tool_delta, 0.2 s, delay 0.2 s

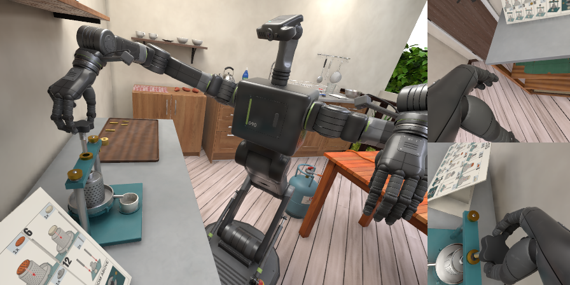R -316 224 498, -1 100 1, -25 1 -97, 44, tips 15 16 124, 24 75 125, 7 75 125, -10 43 56, -22 42 51. L 365 240 341, 0 100 0, 60 0 80, 96, tips 15 12 123, 21 -106 124, 4 -106 125, -13 -107 122, -28 -104 102. Base. Camera 535, 5 42 91, 99 -13 0

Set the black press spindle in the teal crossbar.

R501499508502499500485t502523495i498489498m500487496r499500501l500500500 L500500500 B500500500
